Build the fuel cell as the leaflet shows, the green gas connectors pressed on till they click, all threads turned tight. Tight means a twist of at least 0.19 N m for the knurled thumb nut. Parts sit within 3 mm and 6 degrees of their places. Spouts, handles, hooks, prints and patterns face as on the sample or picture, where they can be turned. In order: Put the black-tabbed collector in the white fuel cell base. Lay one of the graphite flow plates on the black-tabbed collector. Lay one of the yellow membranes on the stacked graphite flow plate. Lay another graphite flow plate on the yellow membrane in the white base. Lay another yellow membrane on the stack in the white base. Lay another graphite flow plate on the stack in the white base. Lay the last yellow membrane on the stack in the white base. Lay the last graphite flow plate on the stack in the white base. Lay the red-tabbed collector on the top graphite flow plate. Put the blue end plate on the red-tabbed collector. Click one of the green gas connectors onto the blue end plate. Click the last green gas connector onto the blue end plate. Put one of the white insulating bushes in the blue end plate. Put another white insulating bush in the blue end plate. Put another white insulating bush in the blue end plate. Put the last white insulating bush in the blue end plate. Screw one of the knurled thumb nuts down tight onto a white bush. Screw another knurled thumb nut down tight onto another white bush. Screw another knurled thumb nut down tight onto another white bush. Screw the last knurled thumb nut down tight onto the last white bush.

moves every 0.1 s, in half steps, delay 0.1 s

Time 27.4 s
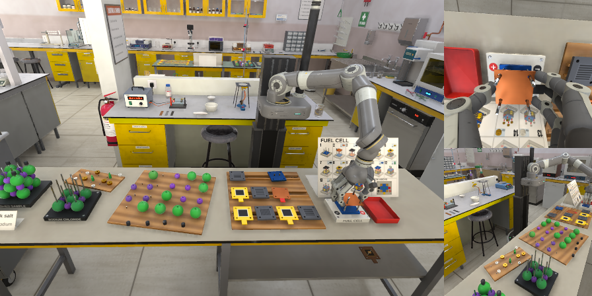C529 R644672457498600500400498496095t500444676i530540678m500563678r470540678e659564547

R499530502
R502522501
R500510500
hold
hold
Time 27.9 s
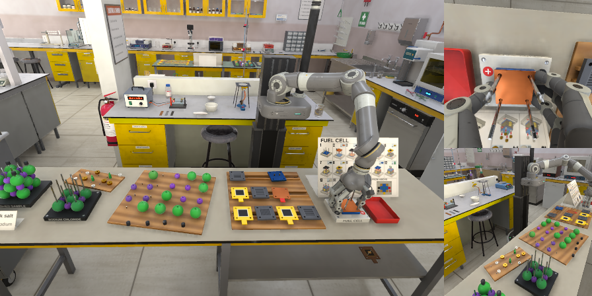C529 R644679457498600500400498496095t500444676i530540678m500563678r470540678e660568546

R500500500t500518499i500494499m500482500r500494499
R500502500t500506500i500498500m500494501r500498500
Rt500499500i500501500m500501500r500501500
Rt500498500i500502500m500502500r500502500
Rt500497500i500503500m500503500r500503500
Rt500496500i500504500m500504500r500504500
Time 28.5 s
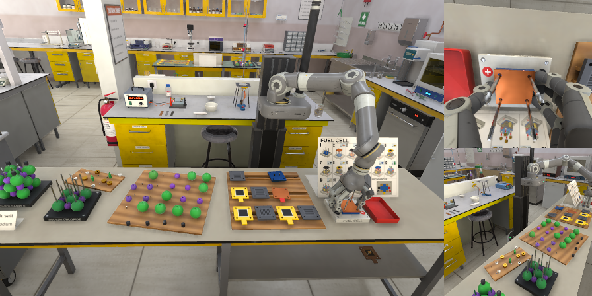C529 R644680457498600500400498496099t500442676i530541678m500565678r470541678e660569546

R500496500t500488500i500520500m500511500r500520500
R500494500t500485500i500526500m500514500r500526500
R499488502t500490500m500509500
R499476502m500502500
R500450500m500496500
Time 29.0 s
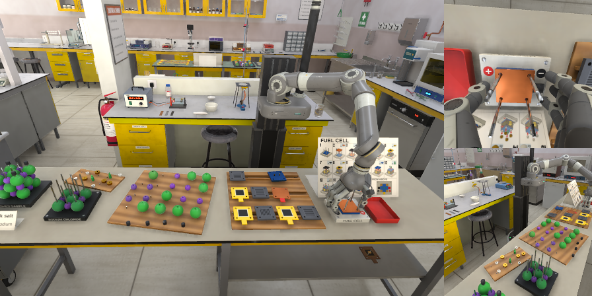C529 R644678457498600500400498496126t500429676i530565678m500578678r470565678e660568546

R500428500501500498500i500502500m500494500r500502500e498462513
R500414500m500493500
R498410499501500498500
R500426500
R499450502501500498500
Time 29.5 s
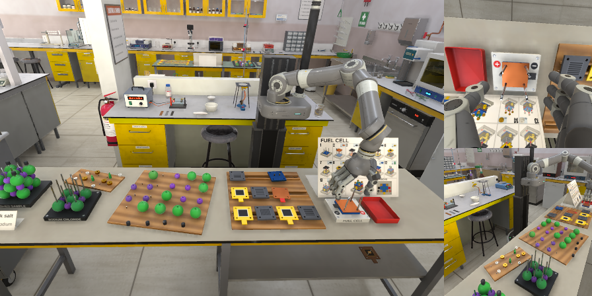C529 R644659457499600499400499496119t500429676i530569678m500571678r470569678e658556550

R500476500
hold
hold
hold
hold
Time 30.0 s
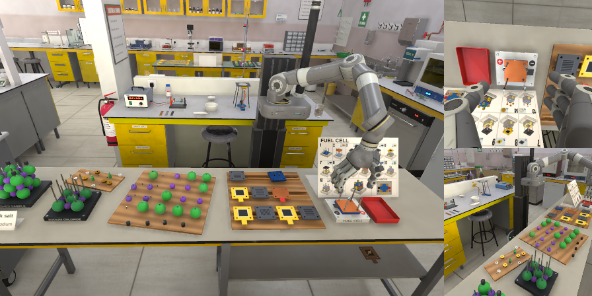C529 R644652457500600500400500496118t500428676i530569678m500570678r470569678e657552550

hold
Rt500499500i500503500m500501500r500503500
Rt500493501i500518498m500506501r500518498
Rt500489502i500537491m500513501r500537491
Rt500486501i500540487m500517500r500540487
Rt500486500i500535483m500514499r500535483
Rt500490499i500521487r500521487
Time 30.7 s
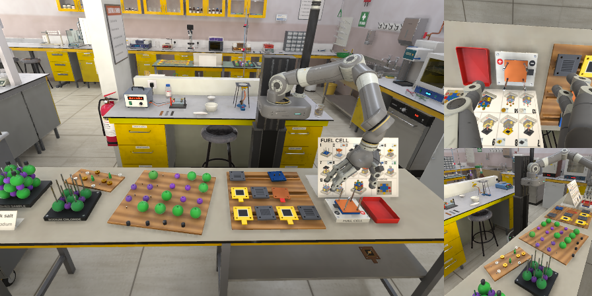C529 R644652457500600500400500496146t500416677i530607669m500586679r470607669e657552550

Rt500493499i500513491r500513491
Rt500497499
hold
R497492500500496500500t500508499m500491500
R494478498500490500500t500512499m500488500
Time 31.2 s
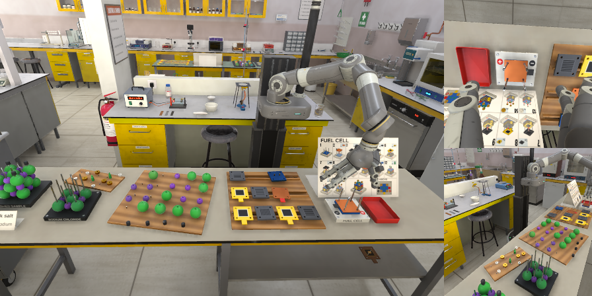C529 R644652457500600500400500495152t500408676i530624658m500590678r470623658e657552550

R484476498500482500500t500510499m500488500
R471490496498472499500t500509499m500489499
R462504491498466499500t500508500m500489500
R459510492500466500500t500508500m500489500
R462512491500466500500t500507500m500488500e480498483
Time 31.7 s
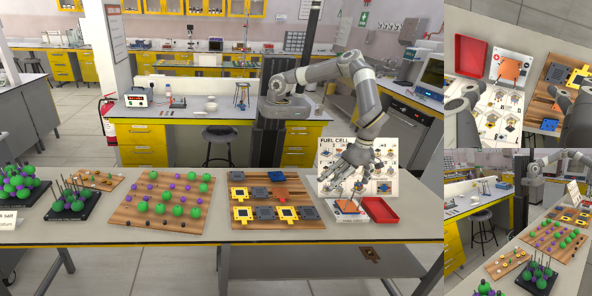C529 R637649456500600499404500471124t500423676i530623658m500571678r470623658e653548549

R463514493500464500500t500507500m500488500
R460518493499464502500t500507500m500490500
R462516491499466502500t500508500m500495500
R463516493499466502500t500509500m500497500
R463518493498466499500t500509500
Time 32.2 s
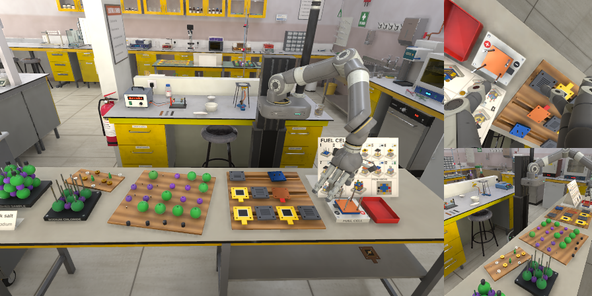C529 R626653453500600499420499441100t500433676i530623658m500557678r470623658e646546544

R462518494498466499500t500499500m500495500
R460516493499466502500t500506500i500499501m500485499r500499501
R463516493499466502500t500503499i500501498m500501500r500502498
R464518491499464502500t500505499m500504500r500502498
R462518491499464502500i500503497
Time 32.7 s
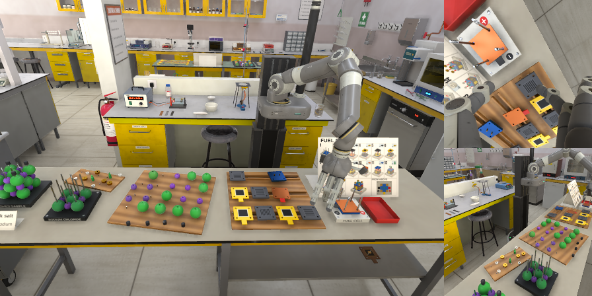C529 R616658451500600498444498417086t500440676i530622660m500550678r470623659e638545539

R462518494500466500500
R465518494500466500500r500503497e475504484
R465520494499466502500
R468524493499466502500i500504496
R468526493497466500500
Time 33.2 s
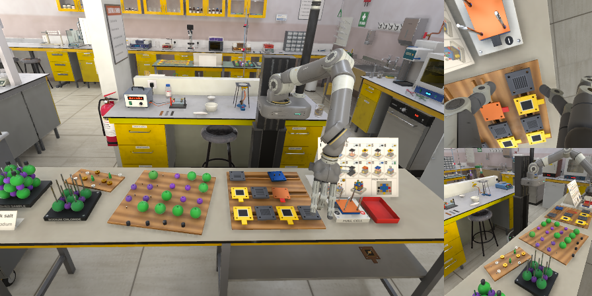C529 R606664449500600497476498403090t500442676i530622659m500555678r470623659e630545534

R472530494497466500500
R480534497499468502500i500503497
R491532498499476502500
R496524499500488500500i500503497
R500516500
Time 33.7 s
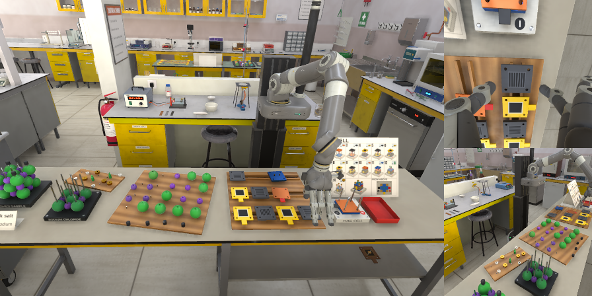C529 R601673448500600496504496400090t500442676i530621660m500555678r470622659e624548530

R500508500
R500502500i500503497
hold
hold
R500520500i500503497
R500540500
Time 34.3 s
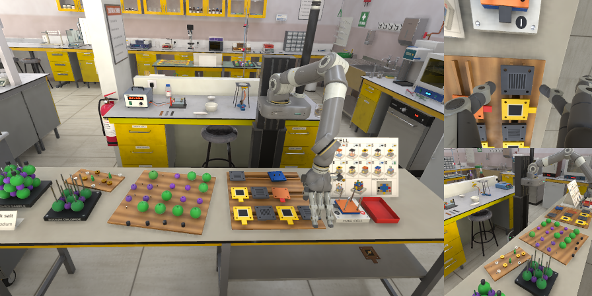C529 R601674448500600497504497400090t500442676i530620661m500555678r470622659e623549529

R500540500
R500528500i500503497
R502512501i500503497
Ri500506494
hold
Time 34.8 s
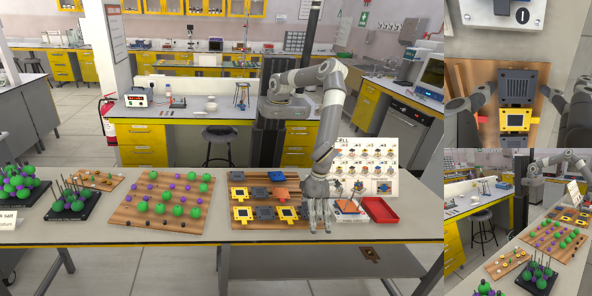C529 R601682448500600497504497400090t500442676i530618663m500555678r470622659e623554526

hold
Rt500509500m500491500r500502498
Rt500512500m500488500
Rt500512500m500488500
Rt500501500m500488500
Rt500502500i500505496m500494500r500502498
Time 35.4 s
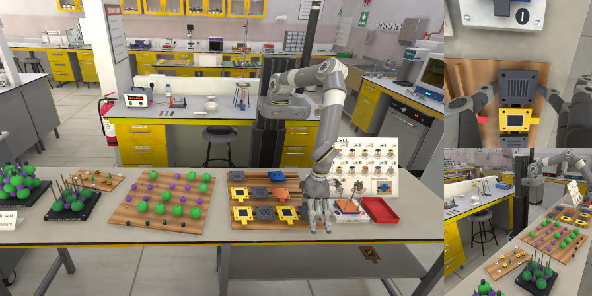C529 R601682448500600497504497400075t500450676i530619662m500548678r470622660e623554526

Rt500507499i500502499m500487498r500499501
Rt500514499i500497503m500483497r500495504
Ri500492506r500492506
R500496500t500515499i500492506m500482497r500491506
R500486500i500492506r500492506e508494506
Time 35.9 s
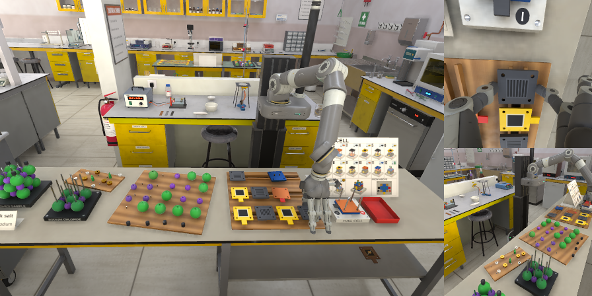C529 R601682448500600497504497400073t500449676i530617664m500545678r470616664e623554526

R503468500i500492505r500492505
R509450502i500492505m500481497r500492505
R525436506r500496503
R553432512i500494503r500495503
R575436516
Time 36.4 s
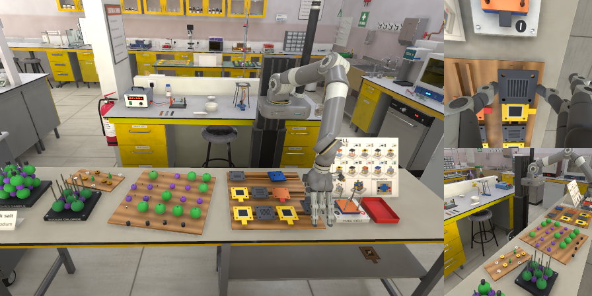C529 R603672449500600496504496400072t500450676i530605671m500546678r470605672e625548530

R587446517i500495503r500502499
R590452517i500495502
R590456517e546484539
R591458518e546490539
R594460517i500497501
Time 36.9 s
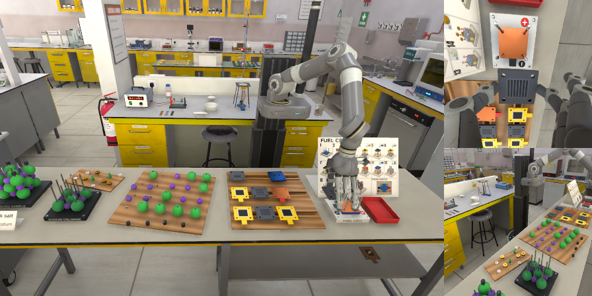C529 R627657453500600496504496400072t500450676i530597675m500546678r470605672e637539541

R581476515
R556506512
R530524507
R512522501
R501512498
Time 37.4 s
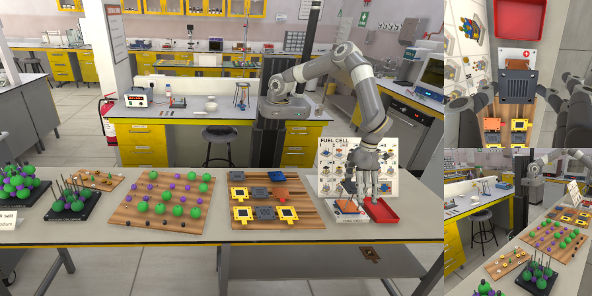C529 R645654457500600497504497400072t500450676i530595676m500546678r470606672e644540547

R500506500
R500504500
hold
hold
hold
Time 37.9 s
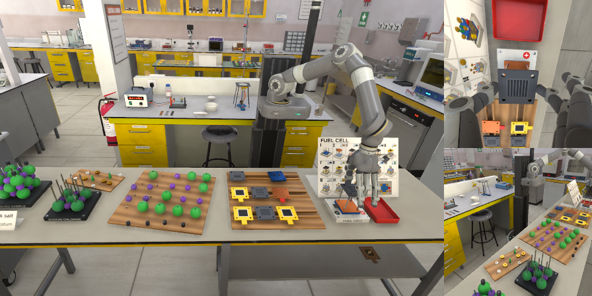C529 R646656457500600497504497400072t500450676i530595676m500546678r470606672e645541546

R499504502
R499510502
R499514502
R500514500
R500510500
R500508500
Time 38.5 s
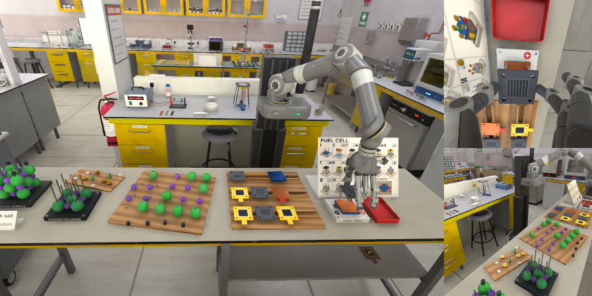C529 R646659457500600497504497400072t500450676i530595676m500546678r470606672e645542546

hold
hold
hold
R499506502
R500514500
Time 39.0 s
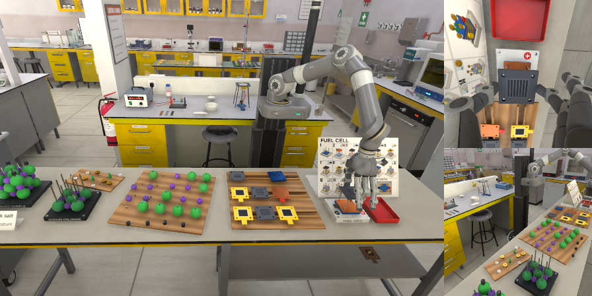C529 R646661457500600496504496400072t500450676i530595676m500546678r470606672e645543545

R500524500
R500530500
R500536500
R500540500
R500542500
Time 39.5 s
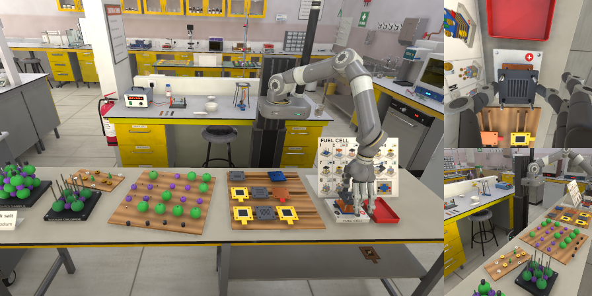C529 R646669457500600497504497400072t500450676i530595676m500546678r470606672e645546543

R500538500
R499530502
R500520500e507514498
R500510500
hold
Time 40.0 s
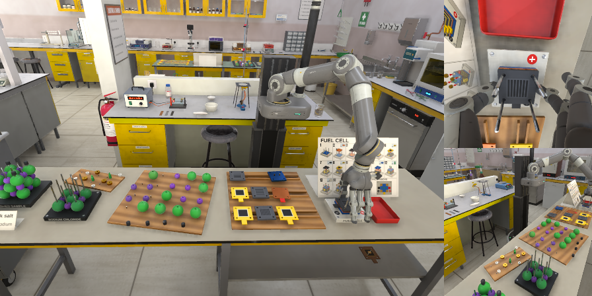C529 R646678457500600497504497400072t500450676i530595676m500546678r470606672e646552541

hold
hold
Rt500507500m500490499r500501499
R499496502t500499500m500499500r500501500
R499490502t500498500m500501500
R500484500t500497500m500502500
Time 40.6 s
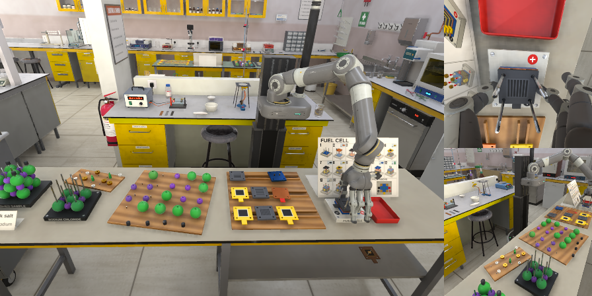C529 R645677457500600497504497400075t500449676i530595676m500547678r470605672e647552541

R500480500t500497500m500503500
R500478500t500492500i500509496m500509500r500505497
R500484500t500493500i500519490m500509500r500512492
Rt500495500i500520488r500512491
Ri500516489r500511491
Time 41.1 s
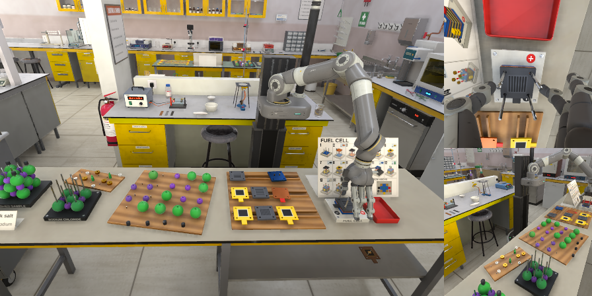C529 R646672457500600496504496400090t500442676i530607670m500555678r470613667e646549542

Ri500513490r500509492
R498498499t500504500i500510492m500496500r500509492
R498480499t500512500m500488500
R500460500
R500440503500498500500t500511500m500488500
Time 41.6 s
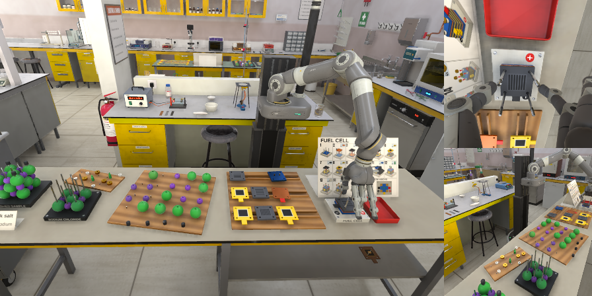C529 R646670457500600496504496400080t500447676i530624658m500550678r470620661e646548542

R496432499502492501500t500511500m500488500
R479444495502482501500t500511500m500488500
R461464486502470501500t500512500m500488500
R449484482502464501500t500512500m500494500
R443500480502464501500t500506500m500494500e467500478
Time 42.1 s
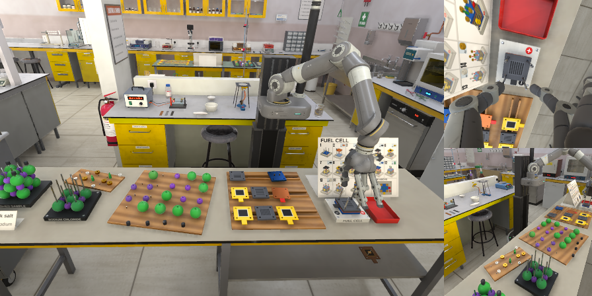C529 R640656455500600497522497403048t500462676i530624657m500533678r470621661e641539544

R443508480502466501500t500506500m500496500
R443512480500466500500t500503499m500494499r500504497
R443514480500464500500t500503500m500498500r500504496
R441514482502464501500r500504496
R444514481502466501500t500501500r500502498
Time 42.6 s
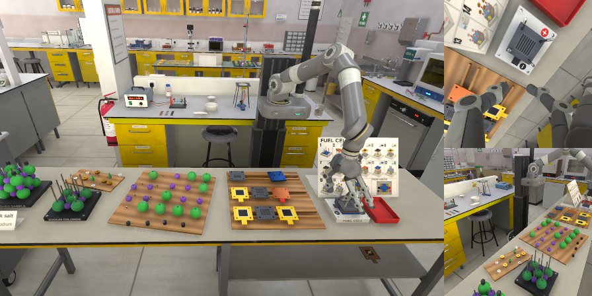C529 R624658450500600498554498416035t500469676i530624657m500527678r470623658e630540537

R443514480500466500500
R441514482500464500500
R443514480499466502500
R444514481499466502500
R444514481500464500500
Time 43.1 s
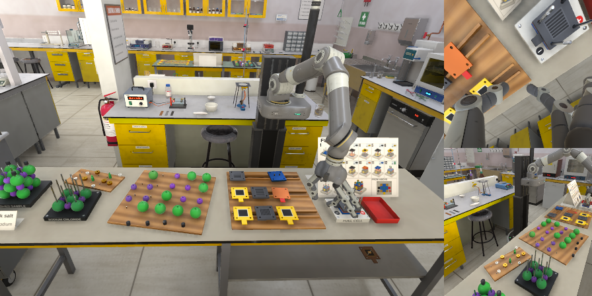C529 R608663444500600498579499439035t500470676i530624657m500528678r470625657e618543530

R443514480500464500500e461518479
R441514482500466500500e464522478
R444514481500466500500
R443514480500466500500
R443516480500466500500
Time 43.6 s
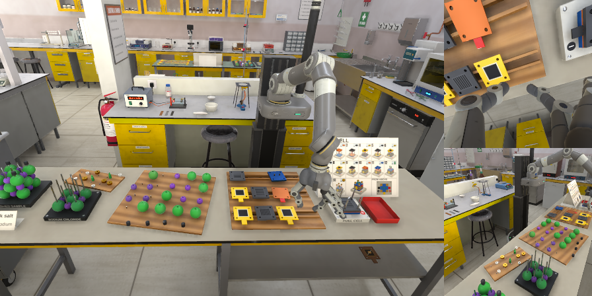C529 R592667439500600499595499470035t500470676i530624657m500528678r470625657e606548525

R444518481502466501500
R450524483502466501500
R456528485500468500500
R474526491498480499500
R492518497497490500500
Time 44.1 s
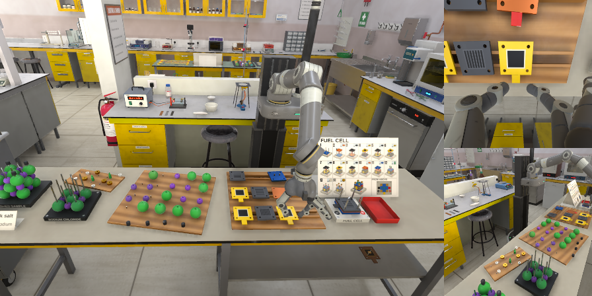C529 R578673434500600501600500501035t500470676i530624657m500528678r470625657e595556520

R500508500499496502500
R500504500
hold
hold
hold
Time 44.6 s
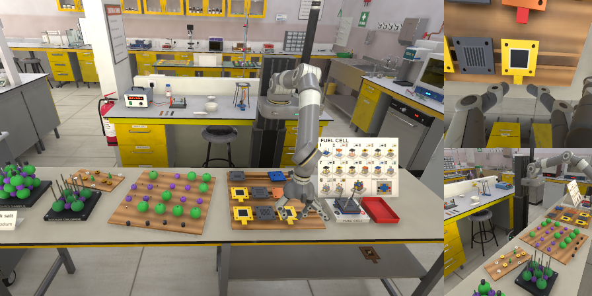C529 R578675434500600500600500504035t500470676i530624657m500528678r470625657e594558519

R502520501
R500540500
R499542502
R500526500
R500512500
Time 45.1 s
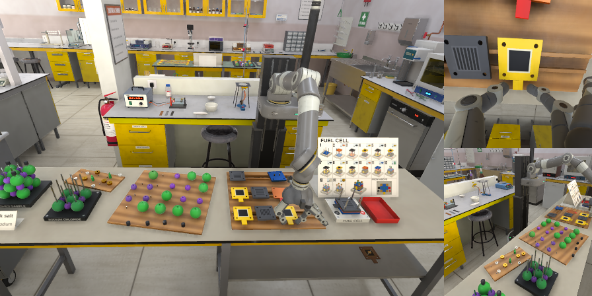C529 R578682434500600500600500504035t500470676i530624657m500528678r470625657e593562518

R500502500
hold
hold
Rt500509500m500491500
Rt500502499m500497499
Rt500505499i500496504m500492498r500495504
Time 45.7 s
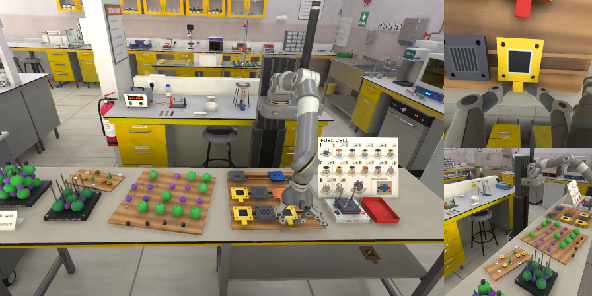C529 R578683434500600500600500504028t500473676i530624657m500525678r470625657e593563517

Rt500505500i500501500m500494500r500500501
Rt500504500m500496500
Rt500504501m500497501
Rt500501500m500499500
Rt500503499i500499501m500494498r500498502
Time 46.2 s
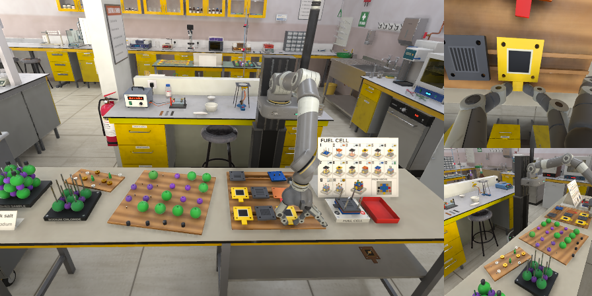C529 R578683434500600500600500504019t500477676i530624658m500520678r470624658e593563517

Rt500504498i500494505m500491496r500493506
Ri500490508
R500498500t500506498m500491497r500492506
R500492500i500492506m500492498r500492506
R500486500i500492505r500492506
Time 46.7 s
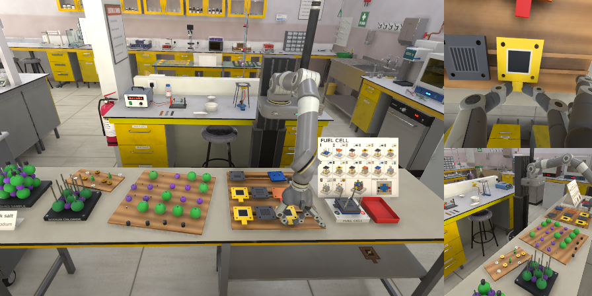C529 R578683434500600500600500504017t500477676i530615665m500518677r470616664e593563517

R500484500i500492505r500492505
R502478501i500492505r500492505
R504466501i500492505r500492505
R516456502503500500500i500492504r500492505
R535450503r500493504
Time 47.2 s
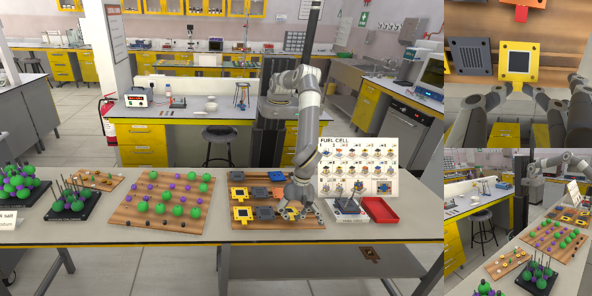C529 R579676434500600500600500504017t500477676i530603673m500518678r470604672e593559519

R552456506506500499500
R567462510i500496502e540480510
R574468510506500499500e546484512
R579464511i500496502r500498500
R583464512506500499500
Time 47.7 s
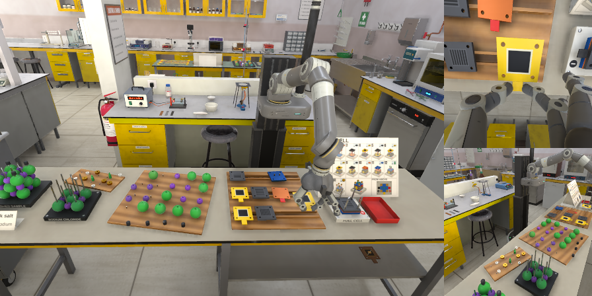C529 R596664436501600504600499504017t500477676i530596676m500518678r470599675e602552522

R590464512506500499500i500499500r500498501
R599468511506500499500r500498501
R602472513507500500500
R601476515507500500500
R598480515506500499500
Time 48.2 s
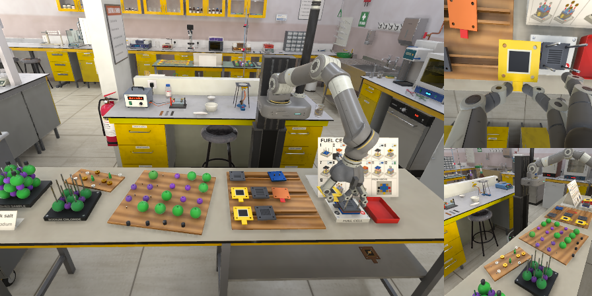C529 R622655440501600509600499504017t500477676i530594676m500518678r470595676e614550525

R586492511504500498500
R564508508504500498500
R545516506
R534514505503500500500
R528506503
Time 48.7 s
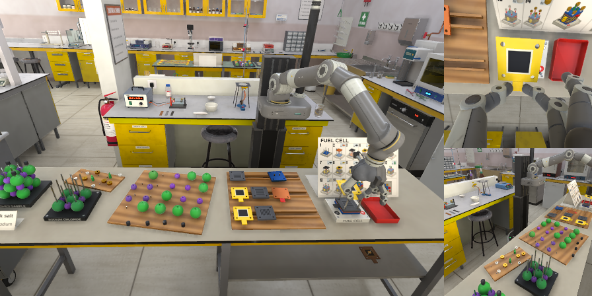C529 R641656443501599512600498504017t500478676i530595676m500518678r470595676e622554526

R525502503
R518502503
R509506502
R504508501501500498500
R501506498
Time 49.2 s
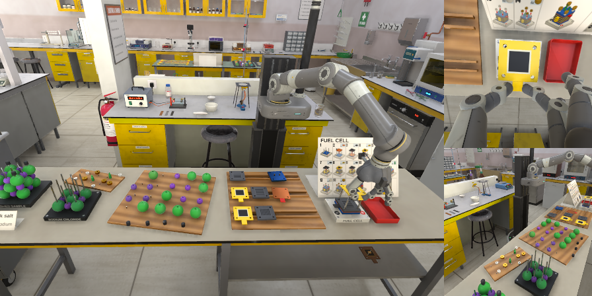C529 R646657443501599513600498504017t500478676i530595676m500518678r470595676e625557526

hold
hold
hold
R500500500500498500500
R501500498499498502500
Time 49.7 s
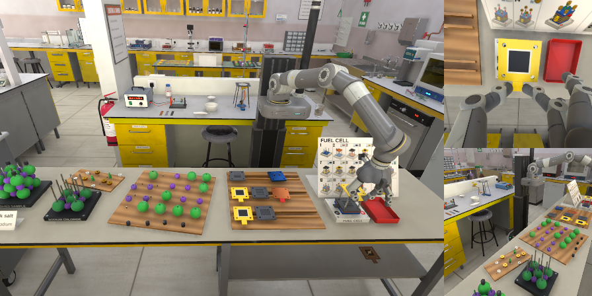C529 R646658443502599514600498504017t500478676i530595676m500518678r470595676e624558525

R502504501
R502506501
R498508499
R498510499e507510498
R500512500
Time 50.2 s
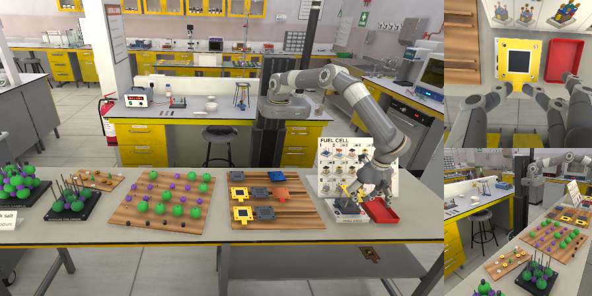C529 R647659443501599513600498505017t500478676i530595676m500518678r470595676e625559525

R500510500
R500510500
R499510502
R500508500
R500506500
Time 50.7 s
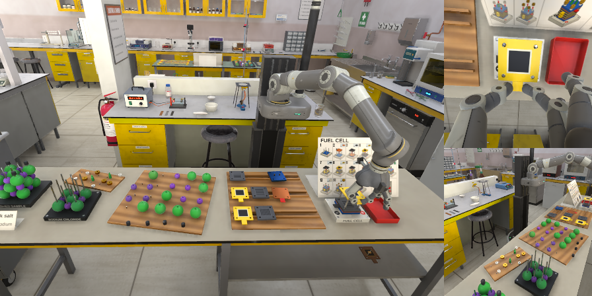C529 R647662443501599513600499505017t500478676i530595676m500518678r470595676e626561525

hold
hold
hold
R500504503
R500510503
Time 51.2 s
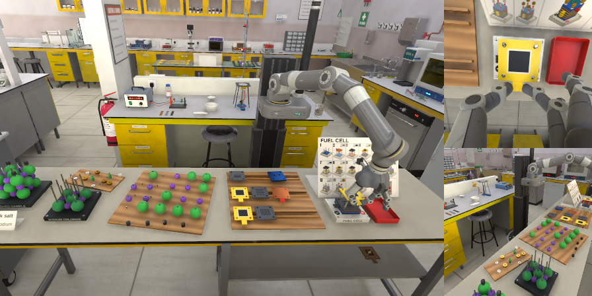C529 R647663443501599513600498505017t500478676i530595676m500518678r470595676e626561525

R500514500
R500516500
R500516500
R500516500
R498516499
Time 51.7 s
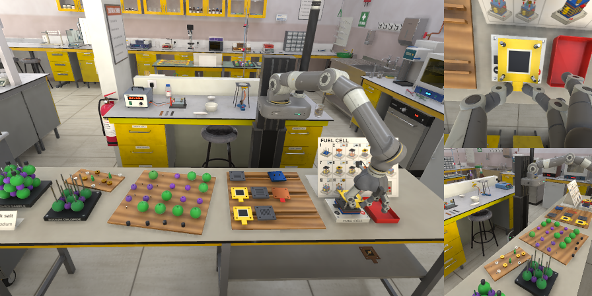C529 R647667443501599513600498505017t500478676i530595676m500518678r470595676e626563524

R497518500
R499518502
R500516500
R500516500
R500516500
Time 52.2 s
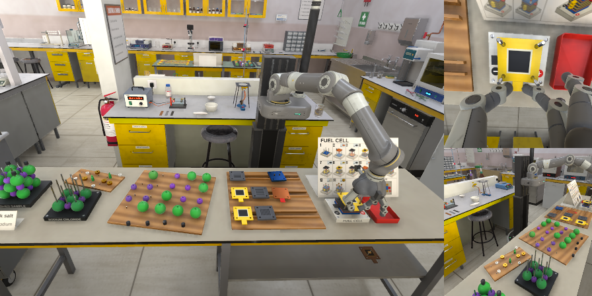C529 R647672443501599513600499505017t500478676i530595676m500518678r470595676e626566523

R500516500
R500518500
R498518499
R498514499
R500508500
